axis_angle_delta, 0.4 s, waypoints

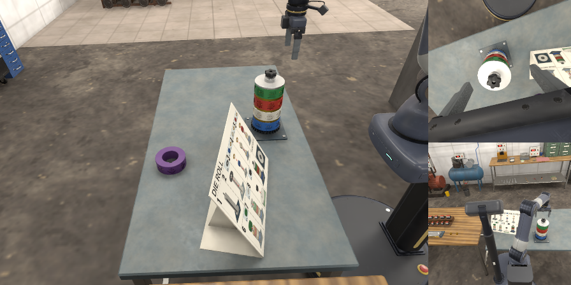R 446 -252 392, 0 0 -100, 3 100 0, 110. Base. Camera 742 736 815, 0 -76 -65, -100 3 -4

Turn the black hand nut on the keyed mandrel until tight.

position: -0.1 0.1 0.0; rotation: 0.89 0.45 0.11 0.2
base: 0.0 0.0 0.0
